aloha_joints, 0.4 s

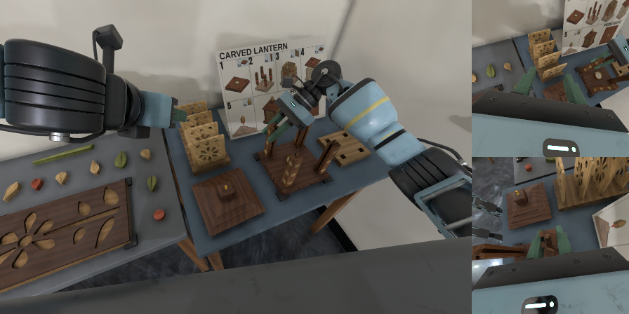R joints 79 29 -44 68 -82 93 -76, 564 -158 132, -20 69 -70, 96 27 -1, 23. L joints -28 146 60 130 -118 56 90, 489 91 296, 68 -21 -70, -31 -95 -1, 55. Torso joints 445. Base. Head -7 52. Camera 166 -9 551, 61 -7 -79, -12 -99 0
[-0.493, 2.548, 1.048, 2.275, -2.061, 0.984, 1.576, 0.50, 1.373, 0.508, -0.765, 1.178, -1.439, 1.631, -1.334, 0.21, 0.445, 0.000, 0.000, 0.000, -0.122, 0.908]

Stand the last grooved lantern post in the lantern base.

[-0.494, 2.550, 1.048, 2.272, -2.060, 0.983, 1.575, 0.50, 1.369, 0.503, -0.771, 1.162, -1.446, 1.627, -1.349, 0.00, 0.445, 0.000, 0.000, 0.000, -0.121, 0.908]
